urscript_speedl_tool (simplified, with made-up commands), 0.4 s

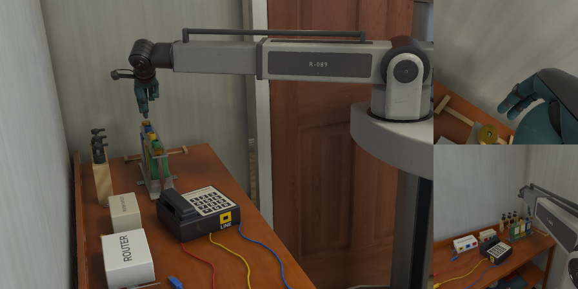R -261 478 1526, 1 100 1, -19 0 98, 38, tips 13 21 122, 23 73 123, 6 74 123, -8 30 72, -18 31 64. Base. Camera 666, -2 37 93, 100 7 0

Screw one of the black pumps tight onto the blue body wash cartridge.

speedl(in_tool([-0.001, 0.000, -0.034, 0.00, 0.00, 0.00]), a=5)
rq_move(157)
set_thumb([0.003, 0.002, 0.000])
set_index([0.000, 0.000, 0.000])
set_middle([0.000, 0.000, 0.000])
set_ring([0.001, 0.005, 0.013])
set_little([-0.001, 0.003, 0.017])
set_base([0.000, 0.000, 0.000])
